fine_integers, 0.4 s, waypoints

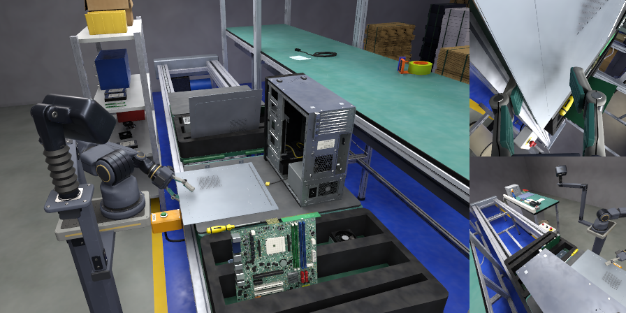R 311 198 4, 71 -43 -55, 62 0 79, 50. Camera 261 -956 742, 18 87 -46, 97 -22 -4
31146,19780,410,17068,13643,3983,4963

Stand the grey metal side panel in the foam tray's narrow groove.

31521,19859,1264,17076,13656,3999,4962
